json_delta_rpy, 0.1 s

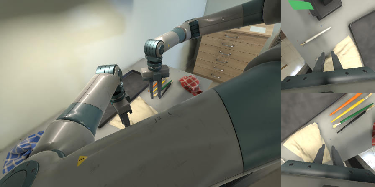R 476 75 871, -9 5 -99, -67 -74 2, 28. L 481 306 873, -10 -3 -99, 93 -36 -8, 27. Base. Camera 194 531 1378, 48 -56 -67, -79 -61 -5

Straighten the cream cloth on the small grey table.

{"right": {"position": {"x": -18.0, "y": 3.5, "z": -1.3}, "rotation": {"roll": -0.5, "pitch": -1.0, "yaw": -0.6}, "grip": 0.20}, "left": {"position": {"x": -17.5, "y": -2.8, "z": -2.3}, "rotation": {"roll": 0.4, "pitch": -1.3, "yaw": -4.3}, "grip": 0.24}}
